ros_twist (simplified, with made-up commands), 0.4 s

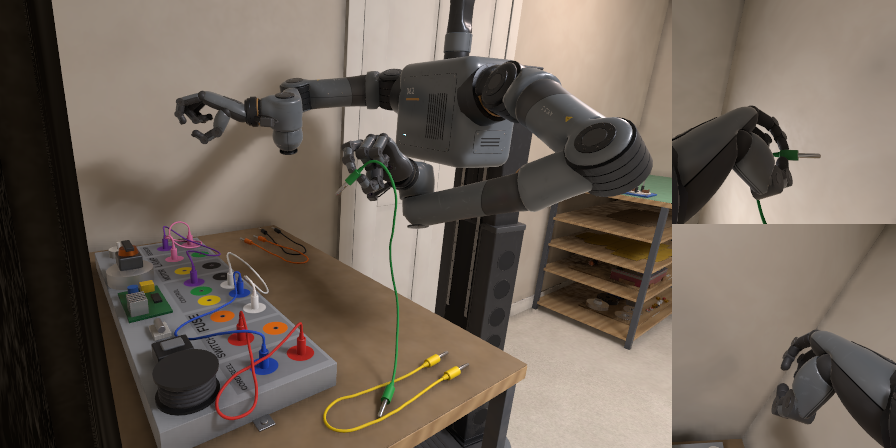R 683 -100 346, 72 -25 -65, 61 -23 76, 9, tips 18 28 108, 26 65 108, 6 44 75, -13 40 67. L 452 267 300, 74 62 -27, -41 9 -91, 0, tips 15 -34 107, 25 -56 109, 6 -45 63, -14 -44 56. Base. Camera 762 864 408, -40 -87 -28, -91 41 4

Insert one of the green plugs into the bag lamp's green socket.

right_twist: {linear: {x: 0.000, y: 0.000, z: 0.000}, angular: {x: 0.00, y: 0.00, z: 0.00}}
right_gripper: {position: 0.009}
right_thumb: {thumb_x: 0.000, thumb_y: 0.000, thumb_z: 0.000}
right_index: {index_x: 0.000, index_y: 0.000, index_z: 0.000}
right_middle: {middle_x: 0.000, middle_y: 0.000, middle_z: 0.000}
right_ring: {ring_x: 0.000, ring_y: 0.000, ring_z: 0.000}
left_twist: {linear: {x: 0.003, y: -0.017, z: 0.115}, angular: {x: 0.56, y: -0.33, z: -0.20}}
left_gripper: {position: 0.000}
left_thumb: {thumb_x: 0.000, thumb_y: 0.000, thumb_z: 0.000}
left_index: {index_x: 0.000, index_y: 0.000, index_z: 0.000}
left_middle: {middle_x: 0.000, middle_y: 0.000, middle_z: 0.000}
left_ring: {ring_x: 0.000, ring_y: 0.000, ring_z: 0.000}
cmd_vel: {linear: {x: 0.000, y: 0.000}, angular: {z: 0.000}}
